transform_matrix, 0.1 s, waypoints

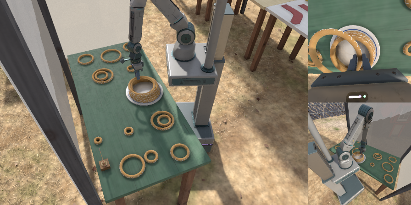R 371 107 117, -3 11 -99, 34 -93 -11, 16. Base. Camera 293 1309 1207, -2 -66 -75, -100 3 0
matrix: 0.940 0.339 -0.031 0.371 0.341 -0.934 0.109 0.107 0.008 -0.114 -0.994 0.117; gripper: 0.016
base: 0.000 0.000 0.000

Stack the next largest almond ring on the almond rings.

matrix: 0.941 0.338 -0.037 0.359 0.339 -0.934 0.109 0.067 0.003 -0.115 -0.993 0.105; gripper: 0.013
